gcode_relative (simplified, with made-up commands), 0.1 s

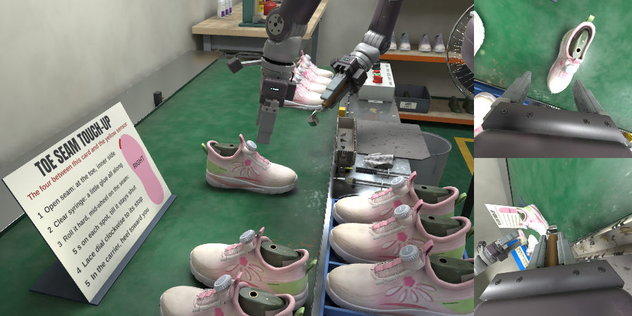R 418 -228 128, 49 63 -60, -37 -47 -80, 22. L 537 74 154, 17 4 -98, 23 -97 0, 83. Base. Camera 372 888 512, 24 -86 -46, -96 -26 0

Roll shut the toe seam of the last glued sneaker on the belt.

T1 G91 G1 X0.0 Y0.0 Z0.0 A0.0 B0.0 C0.0 S12.0
M100 (base) 9.4 17.1 -2.6
